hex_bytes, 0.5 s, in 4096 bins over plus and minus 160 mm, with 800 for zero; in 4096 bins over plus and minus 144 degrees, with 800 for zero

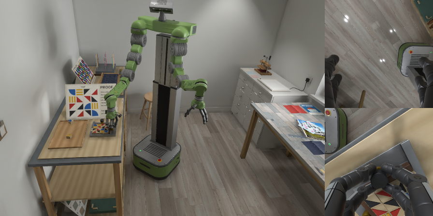R -340 1038 1462, 0 100 0, -39 0 -92, 6, tips 18 -11 147, 18 11 147, -18 12 147, -18 -11 147. L 285 850 1345, 0 100 0, -83 0 55, 126, tips 18 74 147, 18 -74 147, -18 -74 147, -18 74 147. Base. Camera 1094, 3 50 86, 100 -5 0

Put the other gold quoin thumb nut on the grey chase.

7FB8007E08007FD4C2D7B8007B380180084D80080085E8008007AF8047FC8007FF800800800000800800800800800800800800800800800800800800800
